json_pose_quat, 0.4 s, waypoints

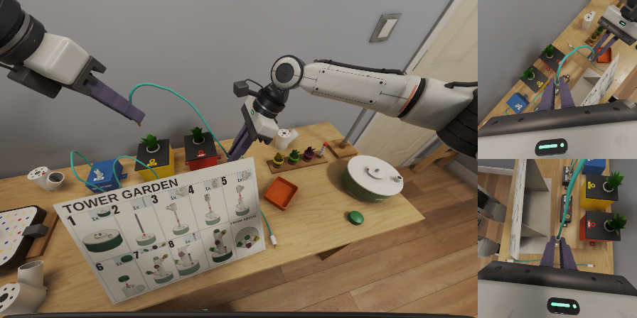R 487 20 203, -10 47 -88, 98 19 -1, 12. L 460 223 369, 43 -21 -88, -45 -89 0, 12. Base. Head 0 49. Camera 148 0 580, 66 0 -75, 0 -100 0
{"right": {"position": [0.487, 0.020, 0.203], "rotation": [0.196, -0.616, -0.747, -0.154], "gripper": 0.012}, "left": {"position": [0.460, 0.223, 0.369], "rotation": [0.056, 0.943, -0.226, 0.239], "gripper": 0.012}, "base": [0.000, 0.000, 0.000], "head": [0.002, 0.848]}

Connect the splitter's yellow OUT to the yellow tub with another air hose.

{"right": {"position": [0.500, 0.079, 0.190], "rotation": [0.225, -0.604, -0.743, -0.182], "gripper": 0.000}, "left": {"position": [0.490, 0.300, 0.373], "rotation": [0.034, 0.956, -0.150, 0.248], "gripper": 0.000}}
